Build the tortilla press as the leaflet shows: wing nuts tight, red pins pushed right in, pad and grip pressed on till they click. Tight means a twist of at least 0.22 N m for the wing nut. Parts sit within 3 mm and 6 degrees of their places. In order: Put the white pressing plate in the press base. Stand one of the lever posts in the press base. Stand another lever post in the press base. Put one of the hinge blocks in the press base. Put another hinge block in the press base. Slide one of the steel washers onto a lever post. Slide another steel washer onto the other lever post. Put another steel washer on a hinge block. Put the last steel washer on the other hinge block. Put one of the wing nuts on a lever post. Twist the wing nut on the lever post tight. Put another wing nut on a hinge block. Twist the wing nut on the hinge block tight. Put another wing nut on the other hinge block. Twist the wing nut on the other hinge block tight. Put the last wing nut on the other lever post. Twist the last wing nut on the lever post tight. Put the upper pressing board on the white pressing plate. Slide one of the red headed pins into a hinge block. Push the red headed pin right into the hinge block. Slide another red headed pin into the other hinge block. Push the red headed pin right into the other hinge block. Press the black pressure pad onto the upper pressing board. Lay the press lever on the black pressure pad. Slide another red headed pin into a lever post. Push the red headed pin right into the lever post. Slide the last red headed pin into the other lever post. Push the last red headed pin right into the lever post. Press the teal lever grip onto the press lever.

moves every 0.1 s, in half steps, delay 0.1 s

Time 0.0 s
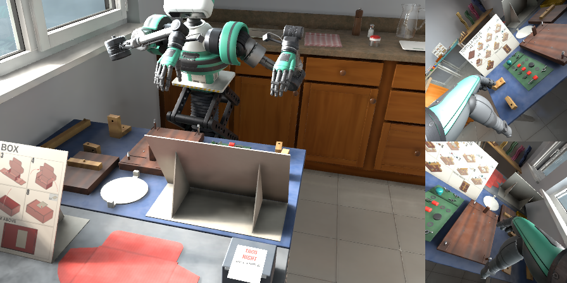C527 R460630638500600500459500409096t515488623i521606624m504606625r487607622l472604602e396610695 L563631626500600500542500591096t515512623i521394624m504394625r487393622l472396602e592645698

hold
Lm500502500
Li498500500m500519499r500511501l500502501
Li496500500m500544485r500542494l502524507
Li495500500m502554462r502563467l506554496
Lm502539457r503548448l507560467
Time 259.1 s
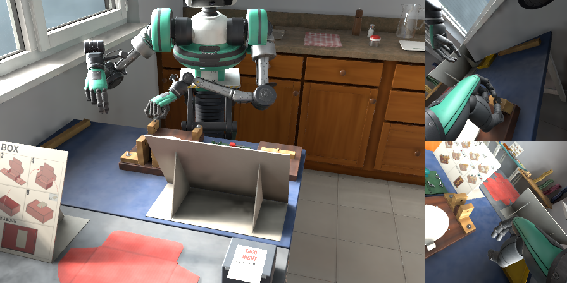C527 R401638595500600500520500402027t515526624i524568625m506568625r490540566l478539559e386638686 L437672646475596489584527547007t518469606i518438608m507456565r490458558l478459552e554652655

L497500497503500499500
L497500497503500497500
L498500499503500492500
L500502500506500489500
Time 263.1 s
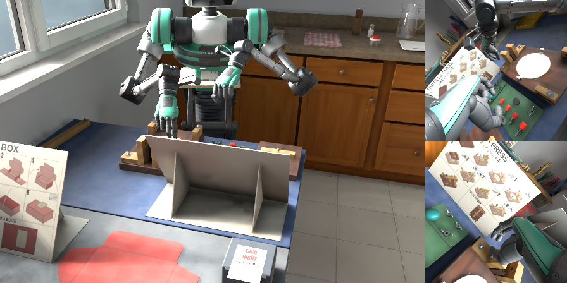C527 R471655568500600500500500400017t515532624i524563625m506565625r490540565l479539558e422644651 L514637610498600500559501581015t518474607i517432608m506457574r490460566l479460559e598632656

R598552462498508499500e568492469 L618460482500480500500
R583566467498508499500i500501500e551490475 L619460486501480498500e571450558
R567580472498506499500e544498488 L618460490501480498500
R543580481498504499500e536506500 L618458496501478498500
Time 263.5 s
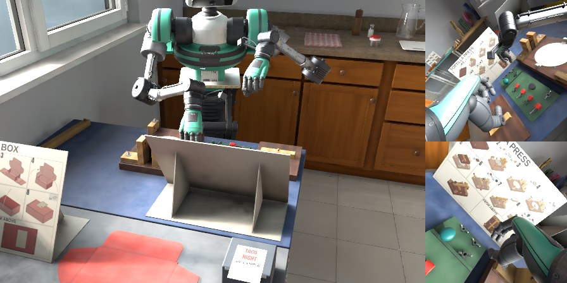C527 R489668560500600500494500400022t515528624i524565625m506565625r490540566l479539559e434642646 L540629607498600500546501589015t518474607i517432608m506457574r490460566l479460559e613623670

R520568492 L620458503501478498500e549450578
R504546499 L617460511501478498500e533472575
R499528502 L615462517501480498500e511510559
R500512500 L600476516503482499500
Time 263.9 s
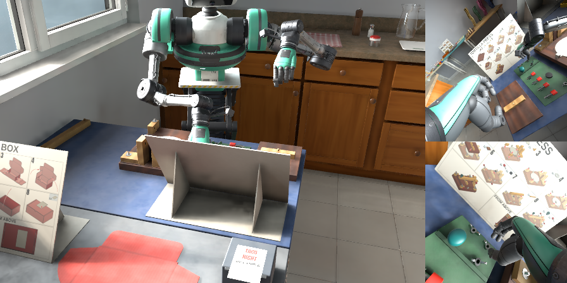C527 R492679559500600499494499400022t515528624i524565625m506565625r490540566l479539559e437644647 L565620608498600499531501595015t518474607i517432608m506457574r490460566l479460559e620618685

L580494515503484499500
R498502499 L549506511
L523510506501496498500
L506508502
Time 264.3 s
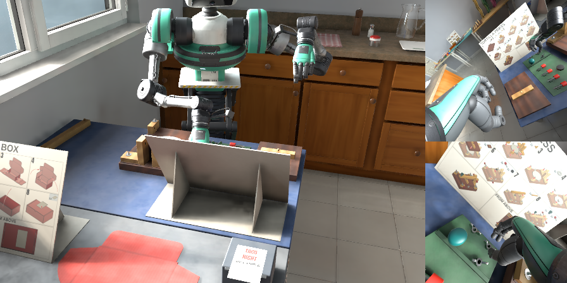C527 R492680559500600499493499400022t515528624i524565625m506565625r490540566l479539559e437644648 L577620610498600500524501597015t518474607i517432608m506457574r490460566l479460559e618625690

L500506500
L500502500
hold
hold
R499508502502500501500
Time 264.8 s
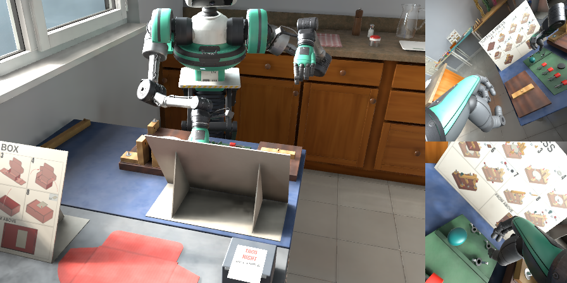C527 R492680559500600499493499400022t515528624i524565625m506565625r490540566l479539559e437644648 L577621611499600500523500597015t518474607i517432608m506457574r490460566l479460559e618625690

R499522502
R501530503
R499528502
R500522500
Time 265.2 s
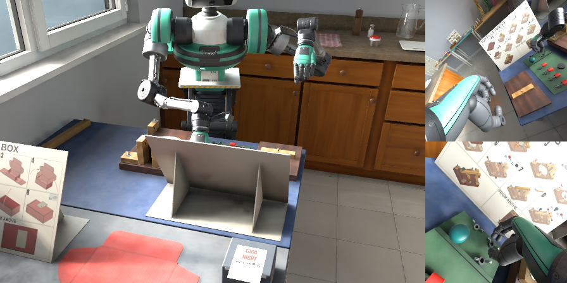C527 R492685559500600500494500400022t515528624i524565625m506565625r490540566l479539559e437645649 L577621610499600500523500597015t518474607i517432608m506457574r490460566l479460559e618625690

R500514500
hold
hold
R500504500t500503500i500497500m500497500
Rt500505500i500495500m500495500
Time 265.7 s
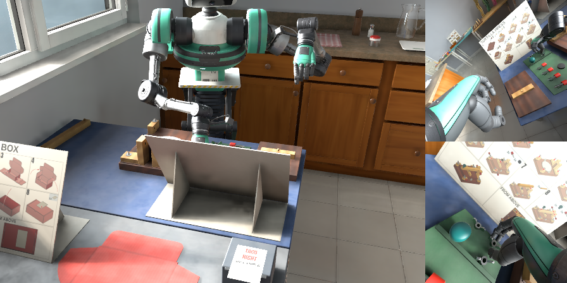C527 R492687559500600500493500400022t515528624i524565625m506565625r490540566l479539559e438646649 L577621611499600500523500597015t518474607i517432608m506457574r490460566l479460559e618625690

Rm500495500
Rt501506500i500495500m500495500
Rt501506500i500495500m500495500
Rt501507500i500495500m500495500
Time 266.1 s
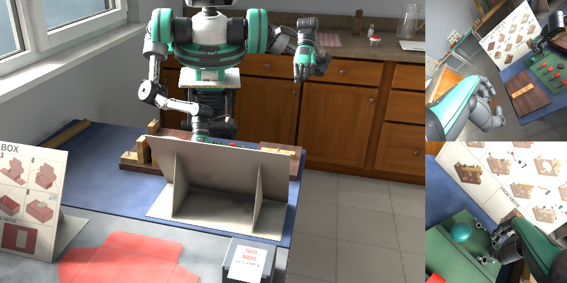C527 R492686559500600500494500400013t514531625i524559625m506559625r490540566l479539559e438646649 L577621611499600500523500597015t518474607i517432608m506457574r490460566l479460559e618625690

Rt501508499i500495500m500495500
Rt501505498i500499499m500499499
Rt501510497i499497498m500498498r500500499l500500499
Rt501514496i499496498m499496497r500500497l501500497
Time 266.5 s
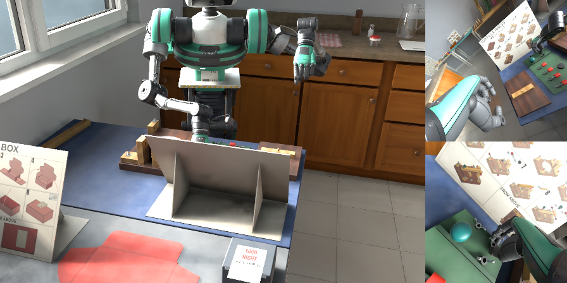C527 R492686559500600500494500400009t514532625i524556625m507556626r490540566l479539559e438646649 L577621611499600500523500597015t518474607i517432608m506457574r490460566l479460559e618625690

Rt502515495i499494498m499494497
Rt502514496r500500497l501501497
Rm500495498r500500497
Rr500500497l500500498
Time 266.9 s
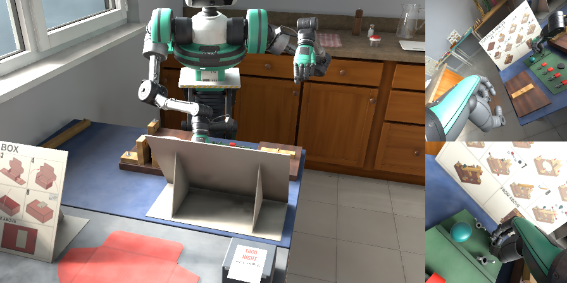C527 R492686559500600500494500400007t514534625i524557625m506556625r490540562l479540556e438646649 L577621611499600500523500597015t518474607i517432608m506457574r490460566l479460559e618625690

Rr500500497l500500498
R498498499
R498478499i498493498r500501497l500501498
R496448501t501511497i498494498l500501498
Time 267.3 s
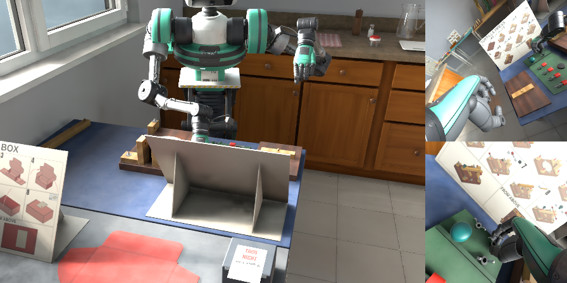C527 R492686559500600500493500400007t515534625i524557625m506556625r490540559l479540553e438646649 L577621611499600500523500597015t518474607i517432608m506457574r490460566l479460559e618625690

R488416504500502500500t501509497m500496498
R472398507500506500500r499501499l500501499
R449400514500512500500t501511497m500495498e452472481
R425414521502518501500t502513497r500501499e434472488
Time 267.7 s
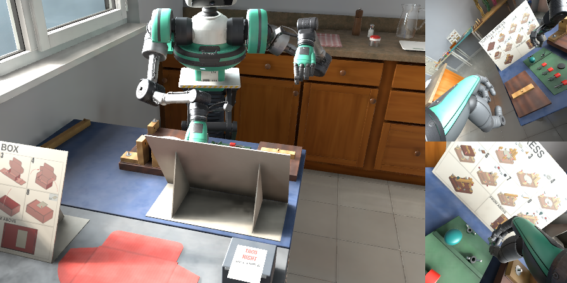C527 R488668560500600500490500400007t514534624i524557625m506556625r490541557l478541551e432642646 L577621611499600500523500597015t518474607i517432608m506457574r490460566l479460559e618625690

R406430527502522501500t502513496i499493497r500502499e435484503
R397442530502524501500e440494515
R391454532502526501500e440498521
R390462532502526501500i498493498e440496526
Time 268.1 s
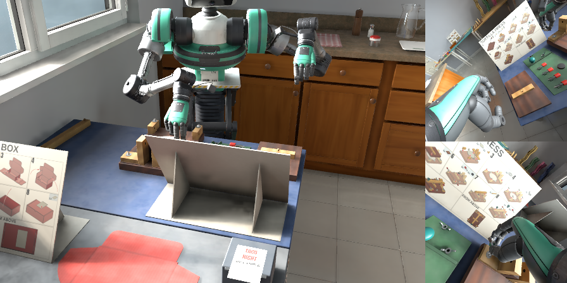C527 R468654566500600499474499403007t515534625i524556625m507556625r490543556l478542551e418640648 L577621610499600500523500597015t518474607i517432608m506457574r490460566l479460559e617625690

R388466531502526501500
R385470532502526501500
R384480534502528501500
R387492533502528501500
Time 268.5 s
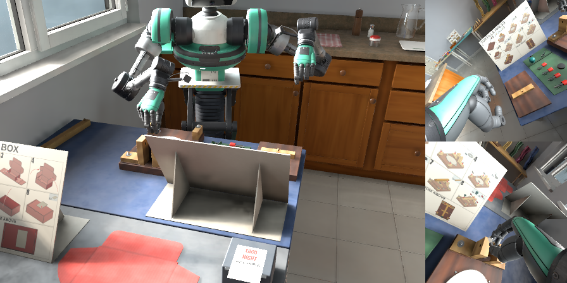C527 R444647573500600499456500410007t515534624i524557626m507556625r490543556l478542551e406639656 L577621610499600500523500597015t518474607i517432608m506457574r490460566l479460559e617625690

R399516529502524501500
R416544524502520501500
R446572515500512500500t501511497
R474588508499506502500t501510498i498493498e484516545
